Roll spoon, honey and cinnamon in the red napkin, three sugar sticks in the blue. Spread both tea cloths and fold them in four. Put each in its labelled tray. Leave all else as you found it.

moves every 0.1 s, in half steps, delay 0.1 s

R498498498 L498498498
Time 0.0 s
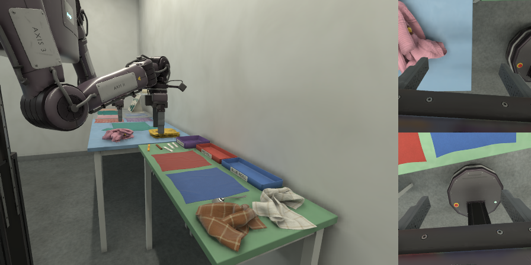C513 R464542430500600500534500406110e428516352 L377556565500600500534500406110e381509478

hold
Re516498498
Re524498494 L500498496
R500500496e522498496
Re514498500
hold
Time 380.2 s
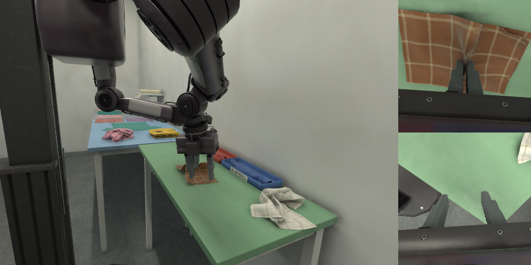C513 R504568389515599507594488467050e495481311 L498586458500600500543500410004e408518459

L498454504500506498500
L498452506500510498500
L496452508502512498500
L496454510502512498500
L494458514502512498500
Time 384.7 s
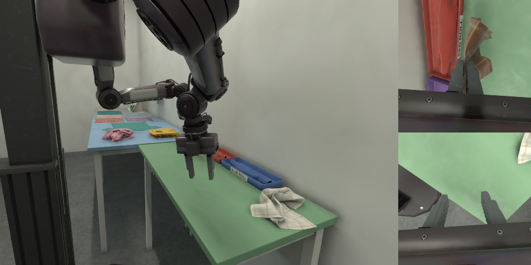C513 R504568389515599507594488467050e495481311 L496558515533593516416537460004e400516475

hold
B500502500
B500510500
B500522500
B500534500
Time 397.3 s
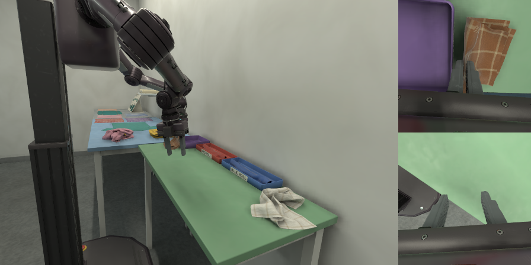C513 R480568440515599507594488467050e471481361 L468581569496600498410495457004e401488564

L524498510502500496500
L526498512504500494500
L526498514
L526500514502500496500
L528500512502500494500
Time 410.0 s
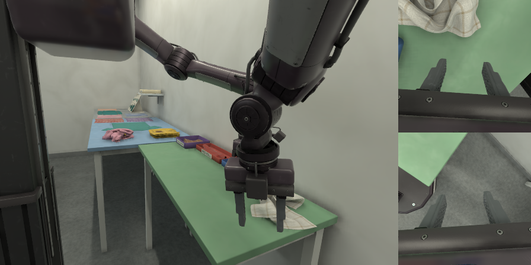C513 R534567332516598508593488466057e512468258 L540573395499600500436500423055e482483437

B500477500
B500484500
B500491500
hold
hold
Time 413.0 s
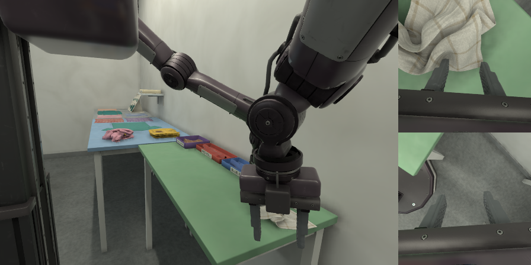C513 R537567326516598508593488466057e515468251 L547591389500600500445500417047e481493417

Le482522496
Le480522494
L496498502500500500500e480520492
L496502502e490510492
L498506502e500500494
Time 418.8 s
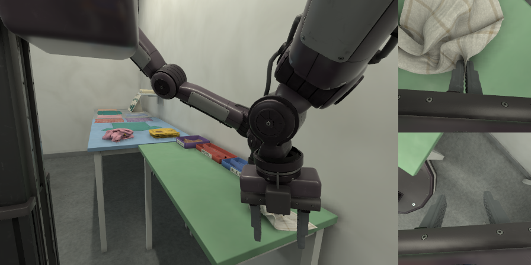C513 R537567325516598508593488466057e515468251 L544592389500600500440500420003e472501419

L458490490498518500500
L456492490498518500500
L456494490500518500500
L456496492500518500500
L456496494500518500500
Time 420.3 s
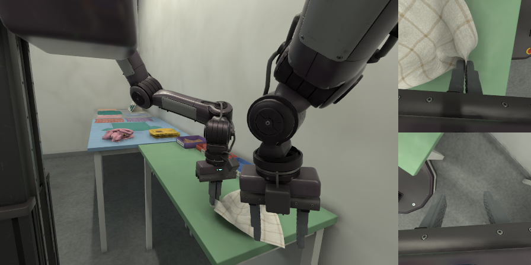C513 R537567326516598508593488466057e515468251 L512588390500600500403500475003e451508436

L470498524500528500500
L472498526498530500500
L474498528500532500500
L476500530500530500500
L476500530500530500500
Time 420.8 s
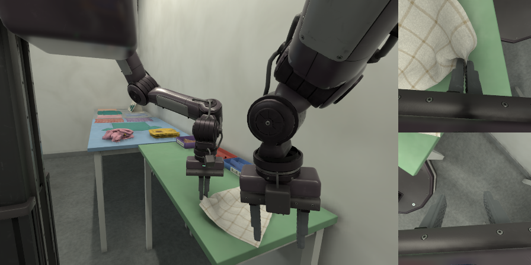C513 R537567326516598508593488466057e515468251 L505588397500600500400500504003e446506445

L476498532500532500500
L476498534500532500500
L474500536500532500500
L474500538500532500500
L478498540500530500500
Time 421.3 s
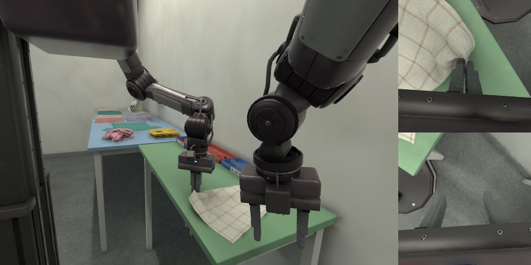C513 R537567325516598508593488466057e515468251 L498588406500600500406500534003e441501454

L480498538500528500500
L486500524500518500500
hold
hold
hold
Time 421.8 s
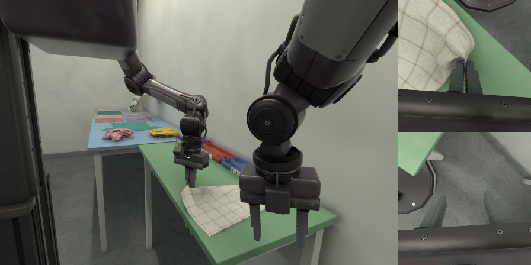C513 R537567326516598508593488466057e515468251 L495588412500600500413500549003e439499458

hold
R490500512498486500500
R484500524496472500500
R482502528494468500500
R482502530494468500500
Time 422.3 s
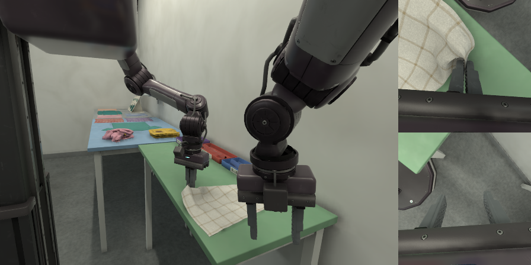C513 R535567329515599508597487479057e517471254 L495588412500600500413500549003e439499458

R482502530496468502500
R482504526496468502500
R482504526494468500500
R482504526494468500500
R482504526494468500500
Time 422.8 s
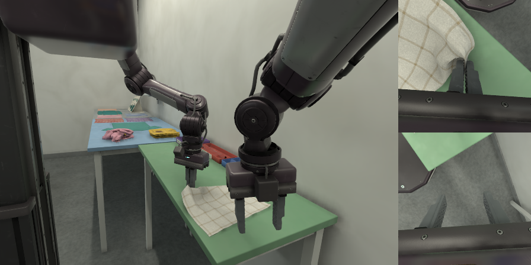C513 R531568337511599507599488511057e520478260 L495588412500600500413500549003e439499458

R482504526494468500500
R484504526496468500500
R484504526496468502500
R482506524494470502500
R482506524494470500500
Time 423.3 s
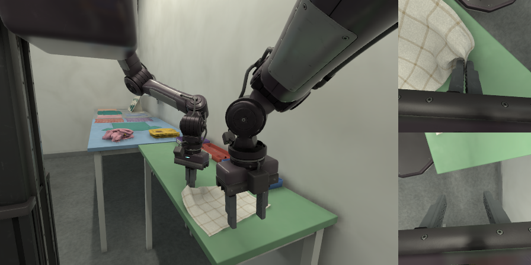C513 R526570344508600505591490541057e523483268 L495588412500600500413500549003e439499458

R484506524496468500500
R484506524498468502500
R484504524498470502500
R484506524498470502500
R482506524498470502500
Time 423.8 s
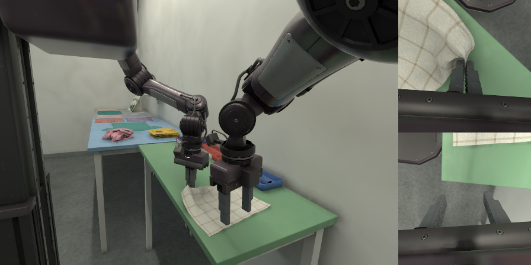C513 R522572350506600504575493566057e525487276 L495588412500600500413500549003e439499458

R482506522498470502500
R484508522498468500500
R484508522498468500500
R484508522498470502500
R484510522498470502500
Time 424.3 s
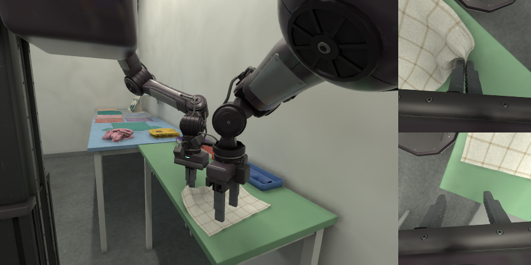C513 R518574357503600503551496586057e526490283 L495588412500600500413500549003e439499458

R484510522498470502500
R484512522498470502500
R484514520498470502500
R484514520498470502500
R484514522498468500500e508502534
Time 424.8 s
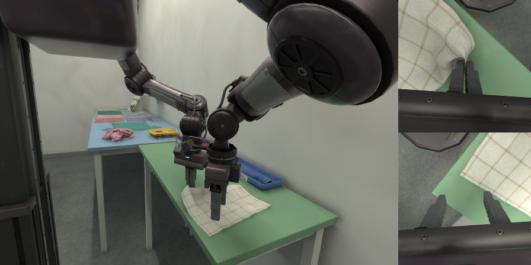C513 R514578363500600501524499597057e527493292 L495588412500600500413500549003e439499458

R486516522498468500500
R486522520500468502500
R484530520500468500500
R484538520500468500500
R486538518500470500500
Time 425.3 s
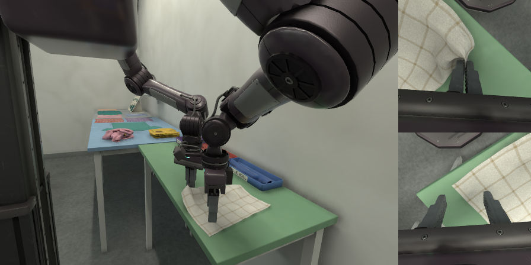C513 R510585369500600500493500600057e527494300 L495588412500600500413500549003e439498458

R492524510502480500500
hold
hold
hold
hold
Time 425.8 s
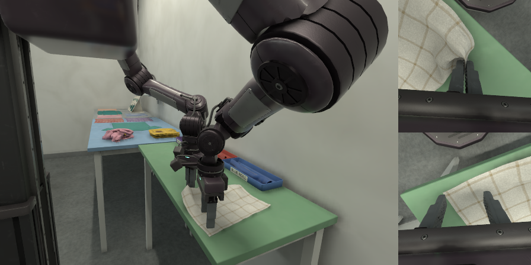C513 R509589371500600500481500598057e527495302 L495588412500600500413500549003e439498458

R498506500
R498516502
R500518502
R500516502
R500514500
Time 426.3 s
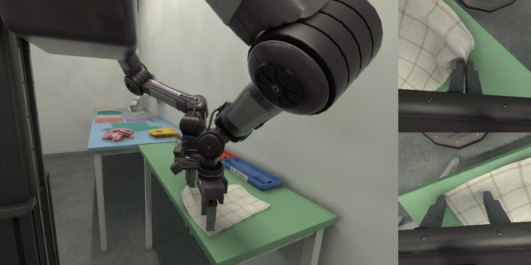C513 R509593372500600500482500598057e526496303 L495588412500600500413500549003e439498458

R498510500
R498508500
R498508498
hold
R498504498500500500497
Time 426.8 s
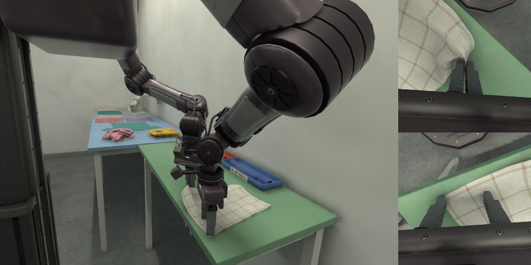C513 R509595372500600500481500598057e526496303 L495588412500600500413500549003e439498458

hold
hold
R498504498500500500509
hold
hold
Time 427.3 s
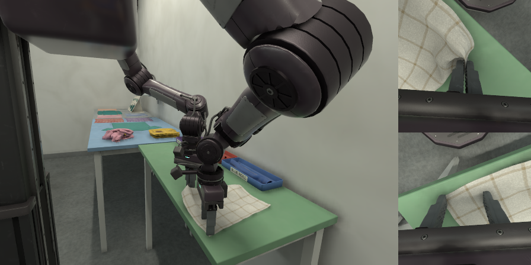C513 R509595372500600500481500598054e526496304 L495588412500600500413500549003e439498458

hold
hold
hold
hold
R500502498500500500494
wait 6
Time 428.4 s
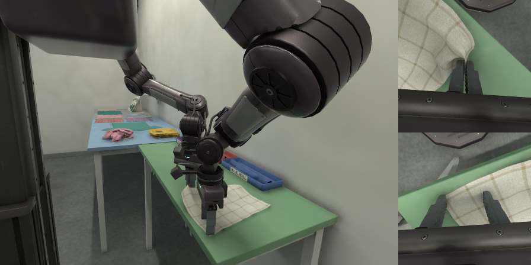C513 R509595372500600500481500598053e526496304 L495588412500600500413500549003e439498458

hold
R498504496500500500493
hold
hold
hold
R500504496500500500494
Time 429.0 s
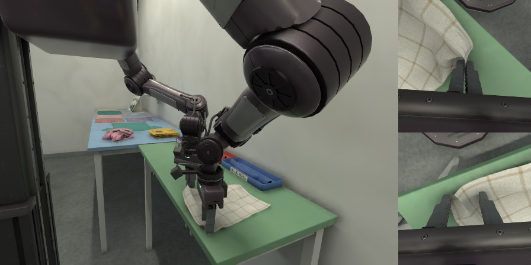C513 R509595372500600500481500598043e526496304 L495588412500600500413500549003e439498458

hold
hold
hold
R498504496500500500493
hold
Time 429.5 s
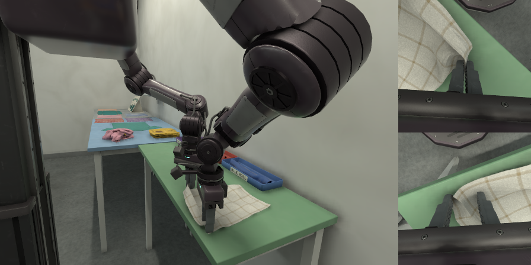C513 R509595372500600500481500598031e526496304 L495588412500600500413500549003e439498458

hold
hold
R500504496500500500494 L498498500
hold
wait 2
R498504498500500500493
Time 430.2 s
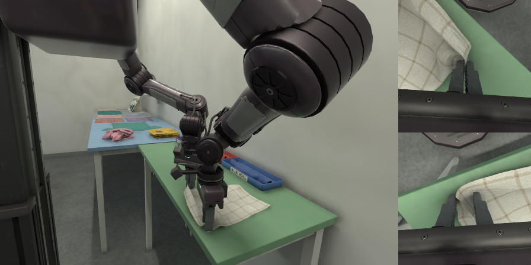C513 R509595372500600500481500598025e526496304 L495588412500600500413500549003e439498458

hold
hold
hold
R500504496500500500493
hold
hold
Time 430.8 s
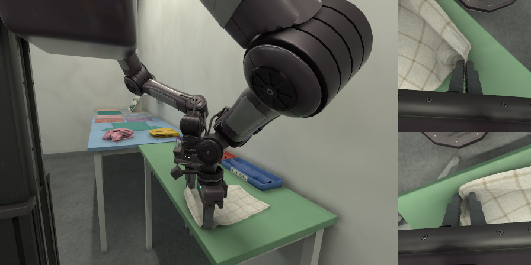C513 R509595372500600500481500598013e526496304 L495588412500600500413500549003e439498458

hold
R500504496500500500496
hold
R498504496500502500497
hold
R500504494
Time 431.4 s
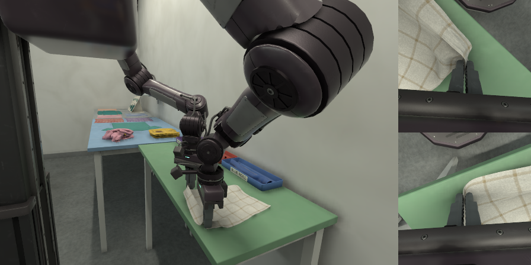C513 R509595372500600501482499598003e526496303 L495588412500600500413500549003e439498458

hold
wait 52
R506478498498500496500 L506486504500492498500
R512452502500500494500 L514472508502484496500
R516442504502502494500 L516468510502482494500
R516444506500502494500 L518468508502482494500
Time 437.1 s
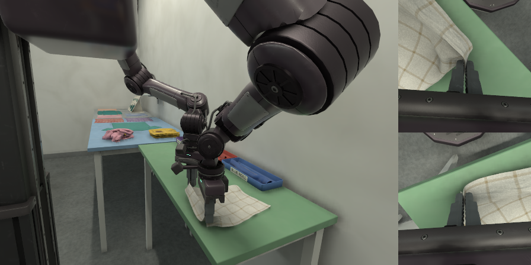C513 R511588373502600501482499598003e528494302 L497585414502600501409501542003e438498459

R516446508500502494500 L518468508502480494500
R518448510502502494500 L520468510502480494500
R520452508502502494500 L518468510502484494500
R520456508502500494500e522474512 L520466508502488494500
R520458510502500496500e530464516 L520468508502488494500e516486510
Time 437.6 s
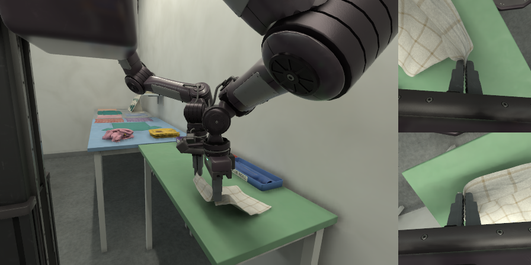C513 R516574375508600503484498599003e532490304 L503576417507600503404506526003e439497460

R522458512502502496500e530462518 L520468508500488494500e522478518
R524460512502502494500e528460518 L520468510500488494500e524474518
R526460512502502494500e528458516 L520468512502488494500e524474516
R526460512502502494500e526456514 L522466510502488494500e526474516
R526462512502502496500e524456514 L522466510502488494500e524472516
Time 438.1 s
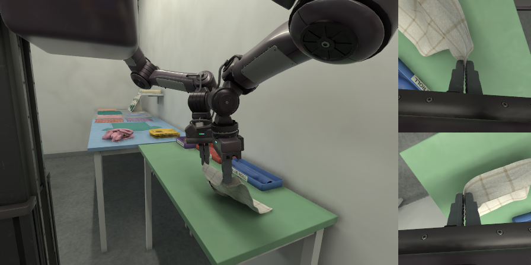C513 R523563379513599505485497599003e539478308 L509567420513599506402512515003e445490465

R528462512502500496500e522456514 L522468510500490494500e524470514
R530462514502500494500e520454514 L522468510500488494500e524468514
R530462514504502494500e518452514 L524466512502488494500e526468512
R530462514504502494500e516452512 L526466512502488494500e526468512
R532460514504502494500e514452512 L528466512500490492500e522466512
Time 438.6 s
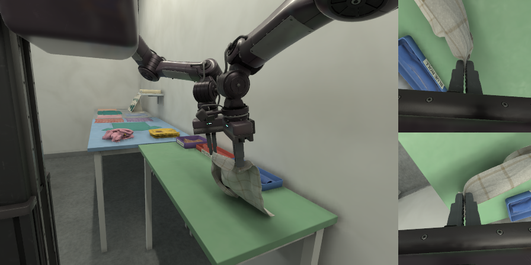C513 R532553383518598508486495599003e545465312 L516558423518598508402517504003e452481469

R532460516504502492500e514448514 L530466514502492492500e520466512
R534460516504502492500e512444516 L530466514502492492500e520466510
R536460518504502492500e510442514 L530464514502490490500e520464510
R540460518504502492500e506454510 L532464516502490490500e520462508
R542458518504502492500 L536464516502492490500e520462506
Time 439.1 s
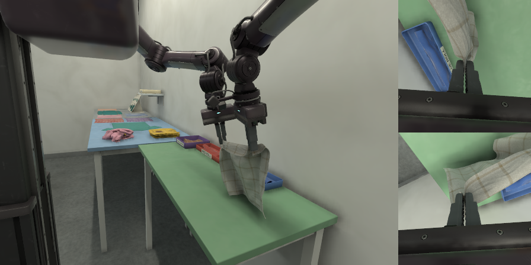C513 R542542388525596511487492599003e548451315 L525549428525596512403526495003e457471472

R542458518504502492500 L536466516502492490500e520462504
R540462518504502492500 L534468516502492492500e518466504
R524476510504502494500 L520478510e512482500
L504492502500498498500e504494500
L498498498
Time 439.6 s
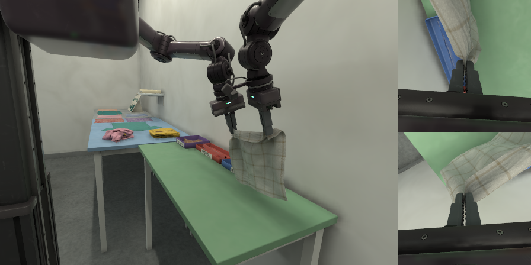C513 R551534393531594514489489599003e548447315 L533542432530594514406532490003e460464473

hold
hold
hold
L500500496
R498500496
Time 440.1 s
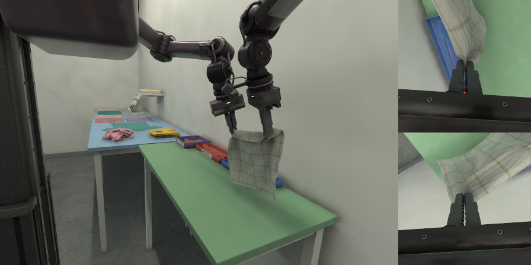C513 R551534393531594514489489599003e548447315 L533542432531594514406532490003e460464473

hold
L498498498
hold
hold
hold
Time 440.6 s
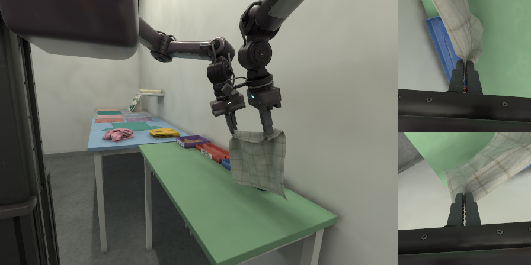C513 R551534392531594514489489599003e548447315 L533542431531594514406532490003e460464473

hold
hold
B500503500
B500509500
B500516500
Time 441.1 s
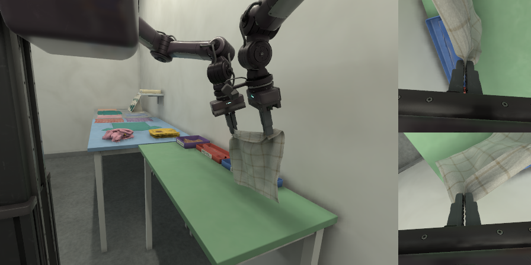C513 R551534393531594514489489599003e547447316 L533542432531594515406532490003e459464474

B500523500
B500531500
B500537500
B500543500
B500548500
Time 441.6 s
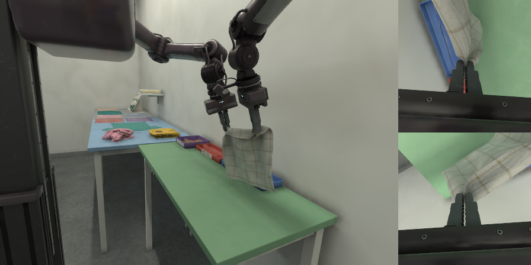C513 R544534407531594514489489599003e540447333 L526542446531594515406532490003e451464490

B500552499
B500555499
B500558500
B500561500
B500562499
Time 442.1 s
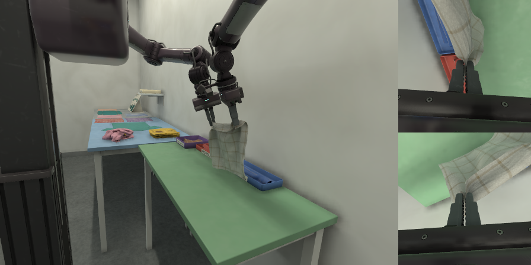C513 R531534435531594514489489599003e526447361 L513542474531594515406532490003e438464519

B500562499
B500561500
B500559500
B500556499
B500552499
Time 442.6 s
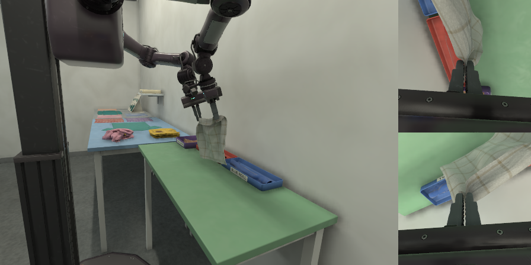C513 R516534466531594514489489599003e512447391 L498542505531594514406532490003e424464549

B500548500
B500543500
B500537500
B500531500
B500524500
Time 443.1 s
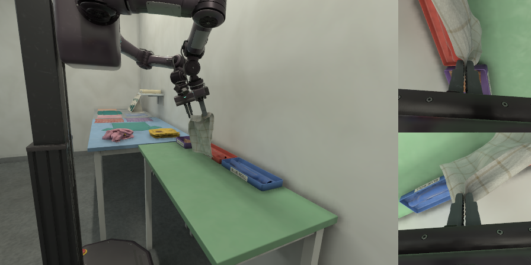C513 R506534488531594514489489599003e502447411 L488542527531594514406532490003e415464569

B500517499
B500510500
hold
hold
hold
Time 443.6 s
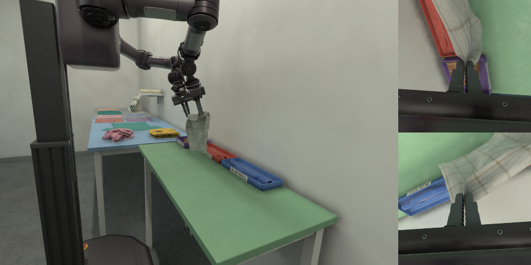C513 R503534493531594514489489599003e500447415 L485542532531594514406532490003e413464574

hold
hold
hold
hold
hold
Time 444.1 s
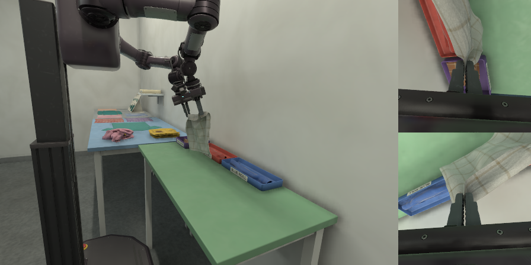C513 R504534493531594514489489599003e500447416 L485542532531594514406532490003e413464574

hold
hold
hold
hold
R522498508 L520498508
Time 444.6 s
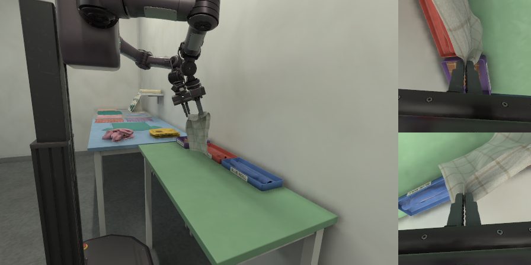C513 R504534493531594514489489599003e500447416 L486542532531594514406532490003e413464574

R544500520502502500500 L542500518502502500500
R546502522502504500500 L546502520
R538502518 L536504516500502500500
R524500510502502500500 L522506512500504500500
R512502506 L512506506
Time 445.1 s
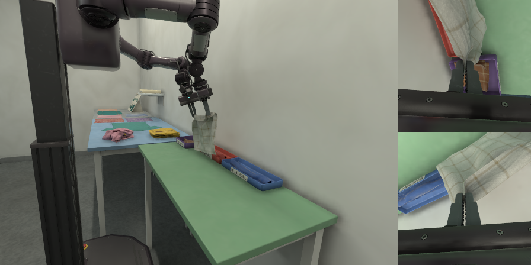C513 R514535498531594514491488599003e500447418 L496543537531594514406532492003e416464572

R502510500502502500500 L502512500
R494518496 L496518496
R490524494 L494524496
R488526494 L494526496
R482526490 L488524494
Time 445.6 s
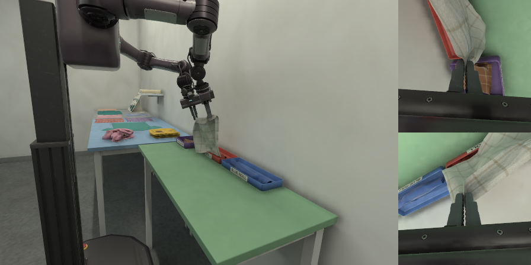C513 R514539498531594515492487599003e499450418 L496548537531594514406532493003e416466571

R476524486500500502500 L480522492500500502500
R470522484500500504500 L476520488
R466522484 L474520486498500502500
R464522482498500502500 L472520486498500504500
R466522482498500502500 L472520486
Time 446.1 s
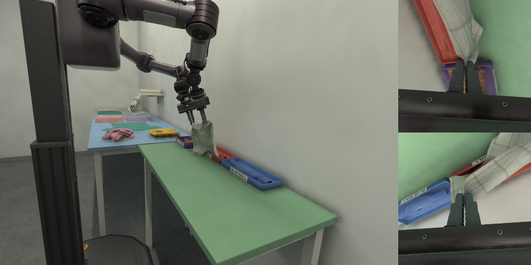C513 R506546494529595514492488599003e499454416 L491555534529595513405530492003e414469571

R470522486498500504500 L474520488500500502500
R472522486498500504500 L474522488498500504500
R472522486498500504500e498508504 L476520488498500504500
R472522486498500504500 L476520490498500504500
R474520488498500504500 L476520490498500504500
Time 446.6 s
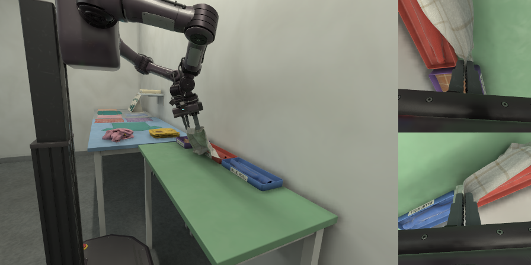C513 R499553491526596512493489599003e499457416 L484561531526596512404527492003e412472571

R474522488498500504500 L478520488498500504500
R474522488498500504500 L478520488498500504500
R474522486498500504500 L478520488498500504500
R476522486498500504500 L478520490498500504500e502504496
R476522486498500504500 L478520490498500504500
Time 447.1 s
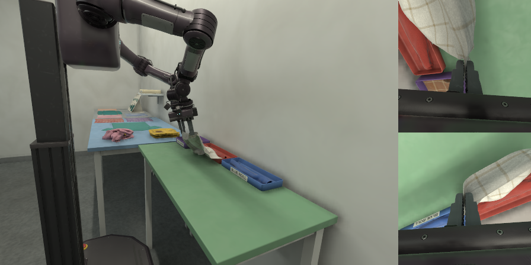C513 R492559487522597510493491599003e498461416 L478567528522597510403523492003e411474570

R476522488498500504500 L478520488498500504500
R474524488498500504500 L476520488498500504500
R476524488498500504500 L476522490498500504500
R474524488498500504500 L478522490498500504500
R474524486498500504500 L478522488498500506500
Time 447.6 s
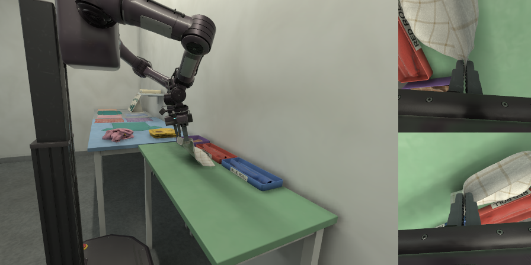C513 R485566484518598508493493600003e496466416 L472573526518598508402519491003e410477570

R476524486498500506500 L478524488498500506500
R476526486 L478524488498500504500
R476526488500500504500 L478524488498500504500
R474526488498500506500 L478524490498500504500
R474526488498500506500 L478524490498500504500
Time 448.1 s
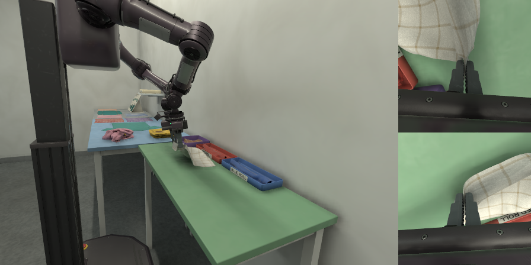C513 R479574481514599506494494600003e495470416 L466580523513599506401514491003e409480568

R474526490498500504500 L478522490498500506500
R476528488498500504500 L478522488498500506500
R478526488498500504500 L480520490498500504500
R476524488498500506500 L482518492498500504500
R478526490498500506500e494510508 L482518492498500506500
